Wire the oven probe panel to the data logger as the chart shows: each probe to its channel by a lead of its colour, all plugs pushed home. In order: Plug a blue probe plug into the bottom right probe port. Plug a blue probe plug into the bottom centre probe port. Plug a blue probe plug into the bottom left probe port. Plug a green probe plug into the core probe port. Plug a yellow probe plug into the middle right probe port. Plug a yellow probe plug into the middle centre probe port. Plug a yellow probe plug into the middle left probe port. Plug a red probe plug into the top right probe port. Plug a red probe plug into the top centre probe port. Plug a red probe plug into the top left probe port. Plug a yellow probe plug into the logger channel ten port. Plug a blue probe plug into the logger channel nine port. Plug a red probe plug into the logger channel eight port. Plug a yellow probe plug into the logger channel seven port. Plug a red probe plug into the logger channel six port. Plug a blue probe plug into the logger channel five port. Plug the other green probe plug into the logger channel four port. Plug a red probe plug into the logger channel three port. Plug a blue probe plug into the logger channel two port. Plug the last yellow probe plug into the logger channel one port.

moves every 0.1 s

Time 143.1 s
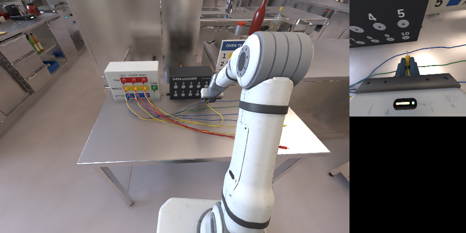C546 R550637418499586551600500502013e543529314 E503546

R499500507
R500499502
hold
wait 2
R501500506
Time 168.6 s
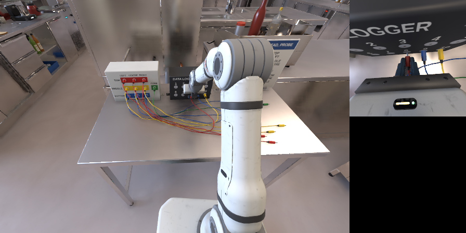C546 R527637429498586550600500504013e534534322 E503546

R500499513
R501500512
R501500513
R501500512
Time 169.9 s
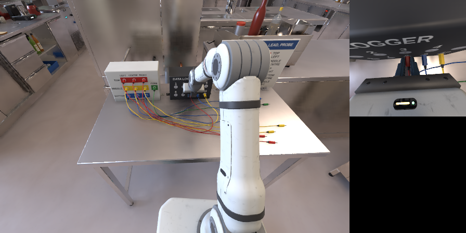C546 R527637431498586551600501503017e533535323 E503546

R501500501
hold
hold
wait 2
R502492490
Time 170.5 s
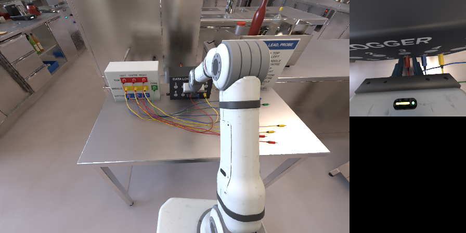C546 R527637431498586552600501503025e533535323 E503546

R505485480500501500500
R516483475500506500500
R528488475500512500500
R537491475499516500500
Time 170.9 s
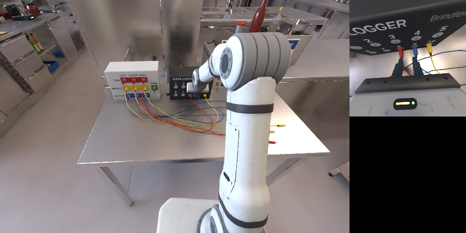C546 R534632421502586552600501494025e535528314 E503546

R541491474499518500500
R543492474500519500500
R543492474500519500500
R543492474499519500500
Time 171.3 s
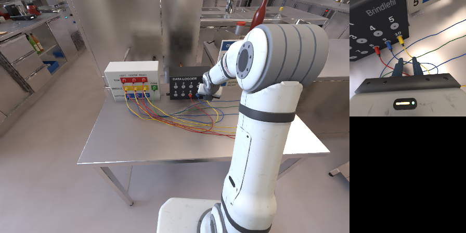C546 R551628410516586549595501468025e539524305 E503546

R544493474499519499500
R544496474500519499500
R543496474500519500500
R543497473499519500500
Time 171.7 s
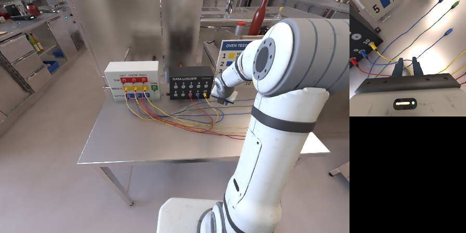C546 R570626398529586542582501442025e542521298 E503546

R542498473499519500500
R542500473500519500500
R542501473500519499500
R543503472499519499500
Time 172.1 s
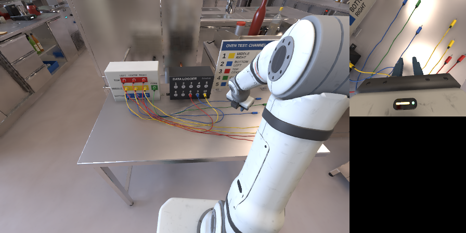C546 R588626386539586533563501422025e546520294 E503546

R542504473499519500500
R542505472500519500500
R542505472500519500500
R541505473499519500500
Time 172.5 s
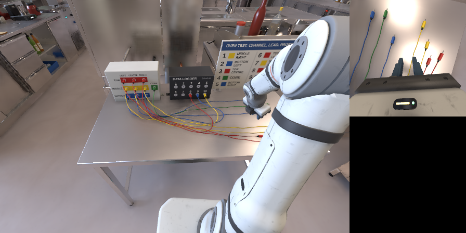C546 R606628374546586520538501408025e550520293 E503546

R539506475499518499500
R533507478500516499500
R526509483500514500500
R518514490500511500500
